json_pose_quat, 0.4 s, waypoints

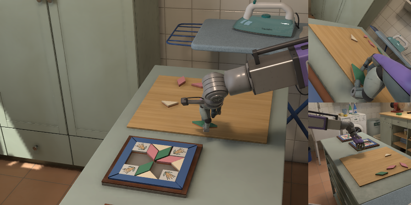R 638 54 39, 0 -1 -100, 38 -92 1, 10, tips 18 25 104, 17 69 105, 7 32 74, -8 29 67, -17 31 59. Base. Camera 285 1260 814, 35 -80 -48, -92 -38 -4
{"arm": {"position": [0.638, 0.054, 0.039], "rotation": [0.005, 0.981, 0.194, 0.000], "gripper": 0.010, "thumb": [0.018, 0.025, 0.104], "index": [0.017, 0.069, 0.105], "middle": [0.007, 0.032, 0.074], "ring": [-0.008, 0.029, 0.067], "little": [-0.017, 0.031, 0.059]}, "base": [0.000, 0.000, 0.000]}

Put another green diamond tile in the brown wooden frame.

{"arm": {"position": [0.674, 0.202, 0.038], "rotation": [-0.001, 0.994, 0.109, 0.000], "gripper": 0.000, "thumb": [0.018, 0.029, 0.102], "index": [0.018, 0.064, 0.104], "ring": [-0.008, 0.029, 0.066], "little": [-0.016, 0.031, 0.060]}}
